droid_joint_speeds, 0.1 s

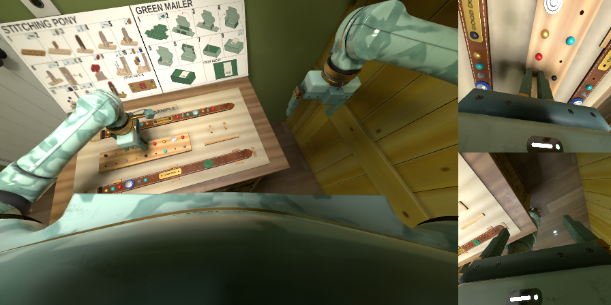R joints 87 55 -86 118 121 -110 98, 409 -240 1028, -1 0 -100, 0 -100 0, 110. L joints 18 51 -27 116 94 -122 5, 366 321 883, 0 0 -100, -96 -28 0, 12. Torso joints 385. Base. Camera 109 0 1398, 40 0 -92, 0 -100 0

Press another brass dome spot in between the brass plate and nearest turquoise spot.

[0.00, 0.00, 0.00, 0.00, 0.00, 0.00, 0.00, 0.00, 0.00, 0.00, 0.00, 0.00, 0.00, 0.00, 0.00, 1.00, 0.000, 0.000, 0.000, 0.00]
